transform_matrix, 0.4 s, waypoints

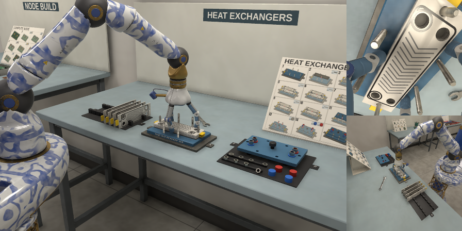R 387 -410 45, 1 0 -100, 92 -39 1, 97, tips 0 -36 148, 56 35 147, -56 35 147. Base. Camera -675 -660 496, 91 23 -35, 24 -97 -1
matrix: 0.387 0.922 0.011 0.387 0.922 -0.387 0.001 -0.410 0.005 0.009 -1.000 0.045; gripper: 0.097; thumb: 0.000 -0.036 0.148; index: 0.056 0.035 0.147; middle: -0.056 0.035 0.147
base: 0.000 0.000 0.000

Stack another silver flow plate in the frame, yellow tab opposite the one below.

matrix: 0.387 0.922 0.011 0.388 0.922 -0.387 0.002 -0.410 0.006 0.009 -1.000 0.046; gripper: 0.103; thumb: 0.000 -0.039 0.148; index: 0.060 0.037 0.147; middle: -0.060 0.037 0.147
